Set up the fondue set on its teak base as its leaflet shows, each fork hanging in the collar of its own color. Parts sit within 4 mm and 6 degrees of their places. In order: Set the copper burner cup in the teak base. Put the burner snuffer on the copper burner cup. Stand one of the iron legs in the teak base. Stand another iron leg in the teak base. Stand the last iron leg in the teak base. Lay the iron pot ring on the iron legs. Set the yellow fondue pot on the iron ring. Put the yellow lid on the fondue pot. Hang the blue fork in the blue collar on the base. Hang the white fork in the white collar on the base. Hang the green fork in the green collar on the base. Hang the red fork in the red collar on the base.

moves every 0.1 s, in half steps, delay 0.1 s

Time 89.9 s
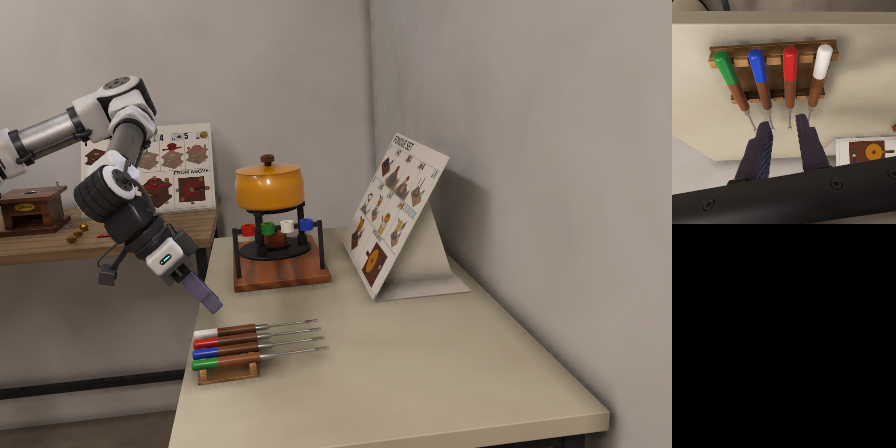C515 R449591473557582512470506595026e398516553

R498508477508516503500
hold
hold
R500500500
hold
R503512500
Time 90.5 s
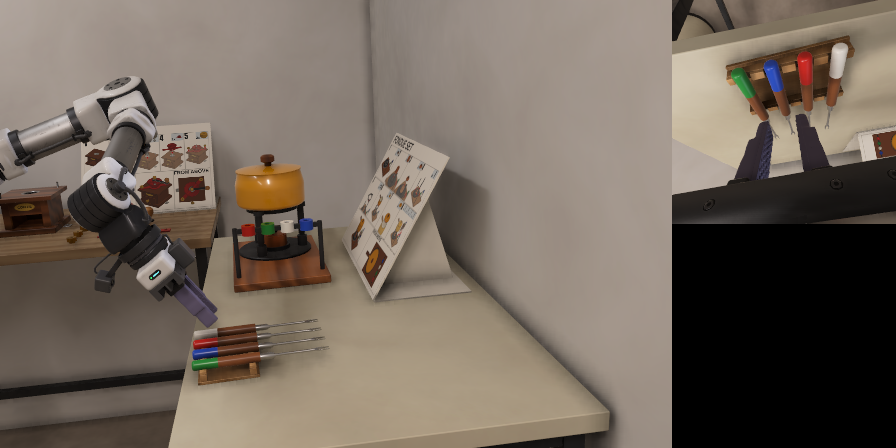C515 R448592469556582511480500598026e401516547

R507532502
R511548500500502500500
R513556502
R511550503
R510540502
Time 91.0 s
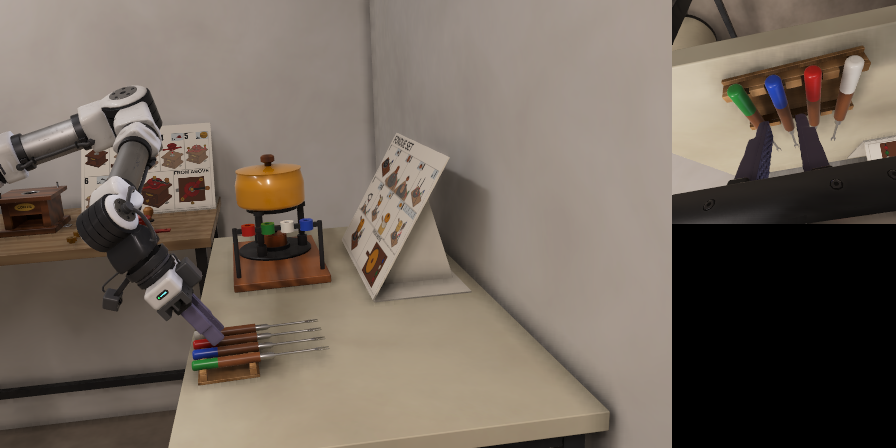C515 R450601469556582511481500598026e403521546

R504526499
hold
R500502500
R500500500500500500481
hold
hold
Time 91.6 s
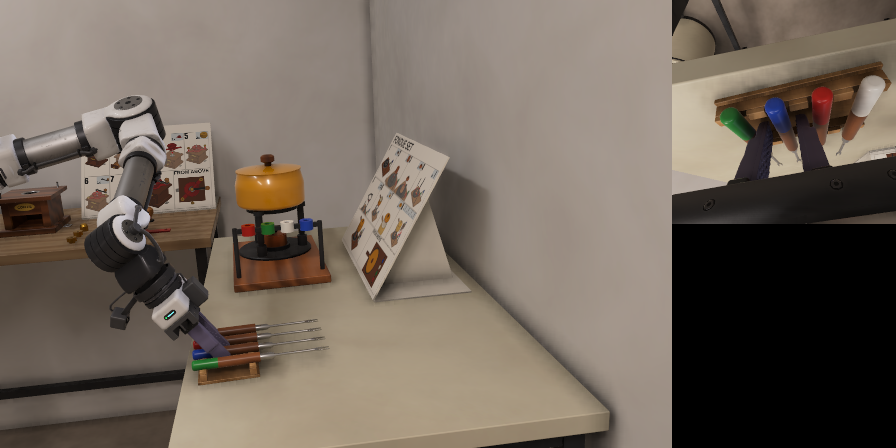C515 R452607469556582511481500598026e404525546

hold
hold
hold
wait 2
R501476501
R501450504497496500500
